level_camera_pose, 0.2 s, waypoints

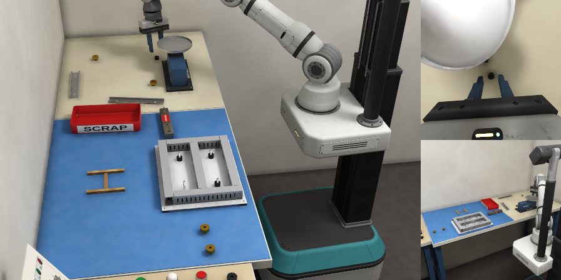R -212 1059 2166, 7 99 -12, -89 1 -45, 34. Base. Camera 1959, 0 57 82, 100 0 0
R447765792507599488411501455034 B500500500

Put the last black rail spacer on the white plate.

R447767792506599488411500455034
